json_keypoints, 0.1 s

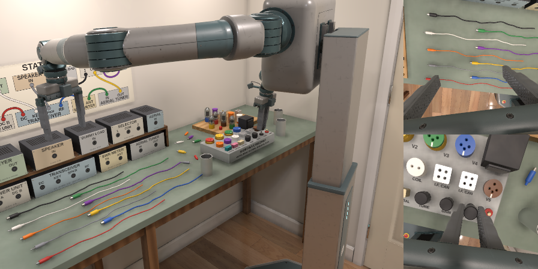R 306 -361 917, 12 -2 -99, -16 -99 0, 26. L 653 501 1143, 0 0 -100, 0 -100 0, 128. Base. Camera -340 1255 1577, 49 -79 -37, -86 -51 -3
{"right": {"points": [292.2, -358.4, 1035.9, 309.7, -338.0, 916.6, 302.3, -383.9, 916.8]}, "left": {"points": [653.0, 501.2, 1262.6, 652.9, 427.3, 1142.6, 652.7, 575.3, 1142.7]}, "base": [0.0, 0.0, 0.000]}

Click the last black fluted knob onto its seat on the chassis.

{"right": {"points": [291.8, -358.8, 1024.3, 307.3, -351.5, 905.1, 304.1, -371.3, 905.1]}, "left": {"points": [652.7, 501.2, 1262.7, 652.8, 427.2, 1142.7, 652.5, 575.2, 1142.7]}}
